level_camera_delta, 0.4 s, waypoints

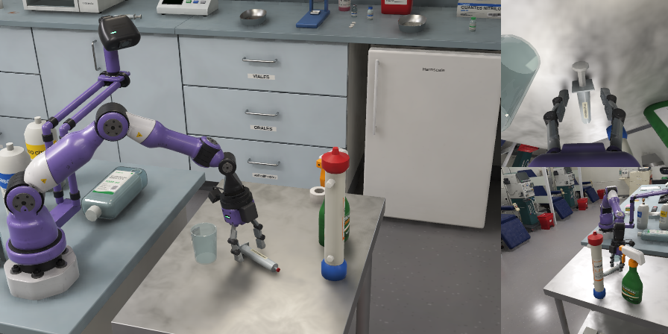R -37 828 1261, 18 98 -8, 75 -9 65, 52. Camera 846, -2 44 90, 100 4 0

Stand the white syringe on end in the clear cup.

R501500501501499501460
